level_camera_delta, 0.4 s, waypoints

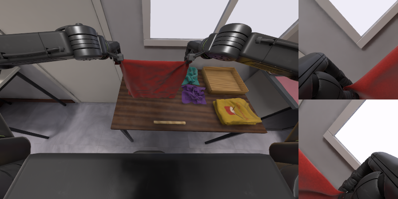R 169 286 391, -4 97 25, -14 -26 96, 0, tips 10 29 105, 17 40 105, 2 39 106, -10 38 102, -23 40 92. L -135 288 390, 3 97 25, -12 25 -96, 0, tips 12 -33 105, 15 -44 106, 4 -38 105, -10 -38 102, -23 -40 92. Base. Head 0 58. Camera 1447, 0 85 53, 100 0 0

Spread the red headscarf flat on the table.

R500555500t505523491i500487494m502492495r500500500l500500500 L500555500t502480491i501513495m500506496l500499500 B500500500 E500500
